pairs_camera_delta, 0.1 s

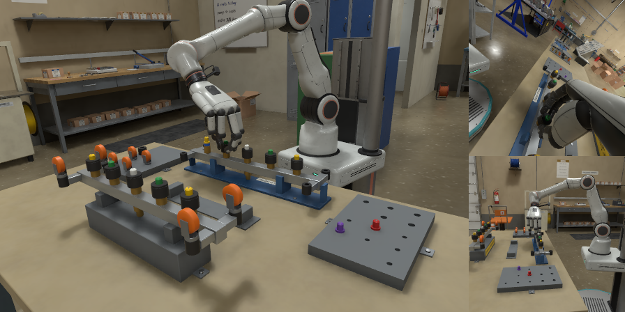R -28 -34 992, 6 94 34, 70 21 -68, 23, tips 21 46 176, 33 91 178, 9 90 177, -14 57 89, -30 56 80. Base. Camera 402, -5 -94 -33

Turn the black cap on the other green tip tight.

position x=+1 y=-2 z=+0 rotation rx=+0.6 ry=+19.5 rz=+7.6 grip=-15 thumb thumb_x=+2 thumb_y=+12 thumb_z=-3 index index_x=-1 index_y=-7 index_z=-2 middle middle_x=+0 middle_y=-6 middle_z=-2 ring ring_x=+0 ring_y=+1 ring_z=-4 little little_x=+1 little_y=+1 little_z=-3 | base forward=+0 left=+0 turn_left=+0.0
